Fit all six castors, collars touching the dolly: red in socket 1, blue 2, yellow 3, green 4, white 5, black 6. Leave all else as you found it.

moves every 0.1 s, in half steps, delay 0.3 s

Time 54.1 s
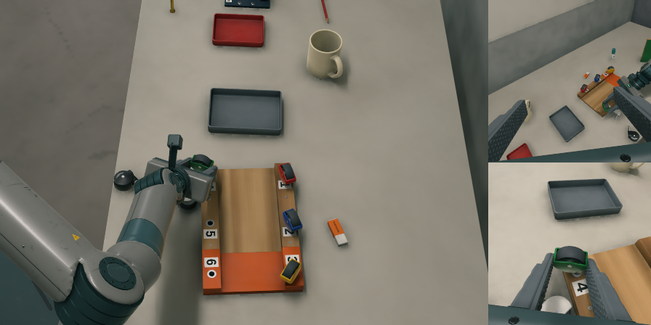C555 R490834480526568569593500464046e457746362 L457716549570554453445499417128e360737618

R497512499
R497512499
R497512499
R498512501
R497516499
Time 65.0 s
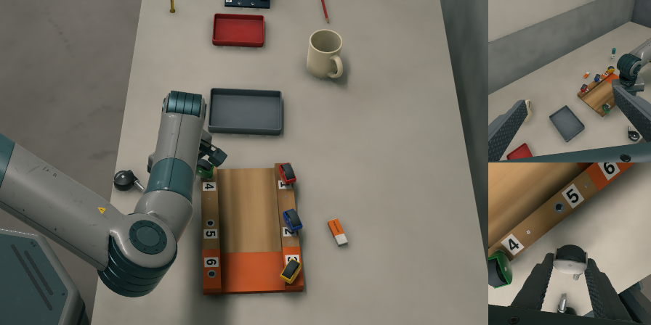C555 R480834456503598482438488423046e471752387 L457716549570554453445499417128e360737618

R548478499482466426500e523488564
R536484501490474442500e520486555
R522490503495482459500e514490544
R515492501497488472500e511492534
R507496502499492484500e509492527
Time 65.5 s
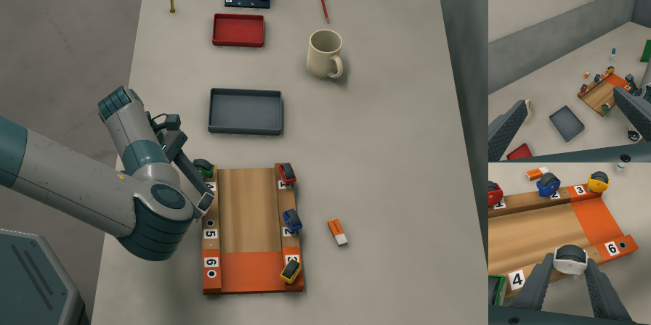C555 R493830453566569468460496408046e475753400 L457716549570554453445499417128e360737618

hold
hold
R497496499499500498500
hold
hold
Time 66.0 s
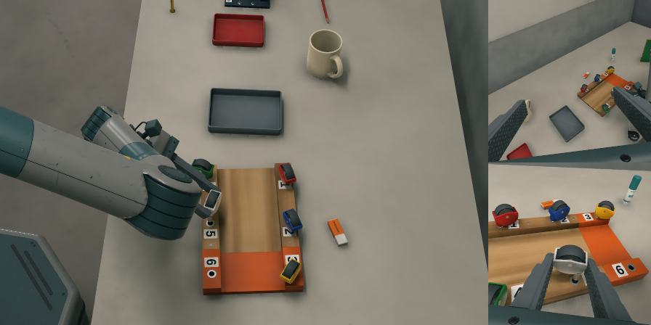C555 R496829453578556473467500406046e477751405 L457716549570554453445499417128e360737618

R498498501
hold
R498500501
R498504501
R498508501e503498510
R498510501e504498511
R497512499e502500512
R499512498e501502510
